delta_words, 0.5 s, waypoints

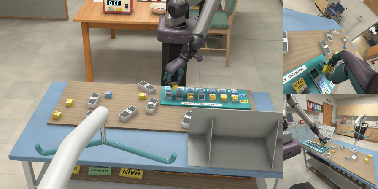R 160 939 1522, 0 100 0, -94 0 -34, 22, tips 15 27 124, 24 63 125, 6 64 125, -10 42 56, -22 42 51. Base. Camera 1037, 0 55 83, 100 0 0

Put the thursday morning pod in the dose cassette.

R right 133 down 5 near 28 cw 23 close 14t501512497i499493498m500496498r500500500l500500500 B500500500
